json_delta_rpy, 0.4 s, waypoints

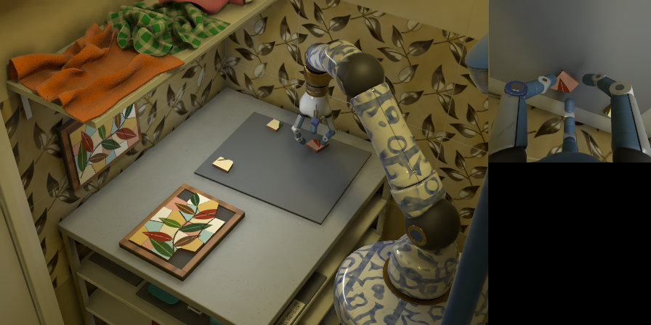R 487 -297 53, 0 1 -100, 100 -4 0, 47, tips 0 -32 147, 28 16 147, -27 15 147. Base. Camera -162 1028 1206, 42 -63 -65, -84 -55 -1

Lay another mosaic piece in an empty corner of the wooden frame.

{"arm": {"position": {"x": -4.4, "y": -12.3, "z": -7.0}, "rotation": {"roll": -0.4, "pitch": -0.3, "yaw": 1.0}, "thumb": {"thumb_x": 0.0, "thumb_y": -0.2, "thumb_z": 0.1}, "index": {"index_x": -0.4, "index_y": -0.1, "index_z": 0.4}, "middle": {"middle_x": 0.3, "middle_y": -0.1, "middle_z": -0.3}}, "base": {"forward": 0.2, "left": -0.1, "turn_left": 0.0}}
